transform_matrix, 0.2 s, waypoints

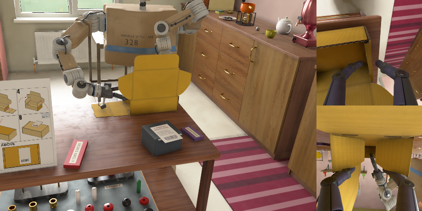R 481 -99 875, -11 98 -16, -99 -11 0, 68, tips 0 -43 146, 0 41 146. L 446 103 864, 38 16 -91, -10 99 13, 29, tips 0 23 146, 0 -23 146. Base. Camera 1841 -256 1497, -88 19 -44, 18 98 6
right matrix: 0.022 -0.993 -0.112 0.481 -0.155 -0.115 0.981 -0.099 -0.988 -0.004 -0.157 0.875; gripper: 0.068; thumb: 0.000 -0.043 0.146; index: 0.000 0.041 0.146
left matrix: -0.920 -0.103 0.379 0.446 -0.043 0.986 0.164 0.103 -0.390 0.134 -0.911 0.864; gripper: 0.029; thumb: 0.000 0.023 0.146; index: 0.000 -0.023 0.146
base: 0.000 0.000 0.000

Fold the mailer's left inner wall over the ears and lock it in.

right matrix: 0.016 -0.994 -0.112 0.480 -0.157 -0.113 0.981 -0.100 -0.987 0.002 -0.158 0.867; gripper: 0.073; thumb: 0.000 -0.045 0.146; index: 0.000 0.044 0.146
left matrix: -0.950 -0.154 0.273 0.447 -0.136 0.987 0.084 0.103 -0.283 0.042 -0.958 0.887; thumb: 0.000 0.023 0.145
